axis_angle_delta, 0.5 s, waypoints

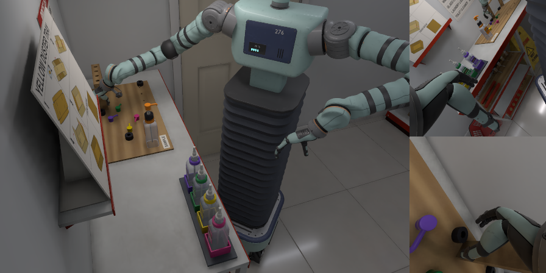R 308 -698 62, -22 -22 -95, 72 -70 0, 62, tips 13 2 105, 18 75 105, 3 76 105. L 337 210 182, 0 0 -100, -50 87 0, 81, tips 13 10 103, 18 -89 104, 3 -90 105. Base. Camera 1122 280 879, -68 -35 -65, -47 89 1

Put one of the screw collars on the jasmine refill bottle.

right position: 0.1 0.0 -3.7; gripper: 4.5; thumb: 0.0 0.8 0.0; index: 0.0 -1.1 0.0; middle: 0.0 -0.9 0.0
left position: 0.0 0.0 0.0
base: 0.0 0.0 0.0
